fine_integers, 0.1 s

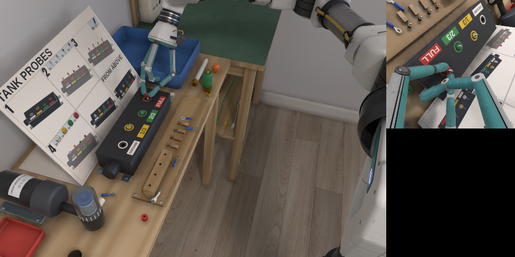R 652 -219 85, 2 64 -77, 86 38 34, 33, tips 0 -11 200, -38 -22 150, -11 7 200. Base. Camera 204 397 741, 29 -61 -73, -90 -44 1
65152,-21893,8490,-13349,-23383,-8605,3266,0,-1121,19968,-3803,-2198,14998,-1126,661,19965,0,0,0

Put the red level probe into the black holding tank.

65167,-21810,7914,-13690,-24120,-7437,1801,0,-808,19869,-3792,-2184,15021,-718,289,19856,4,5,0
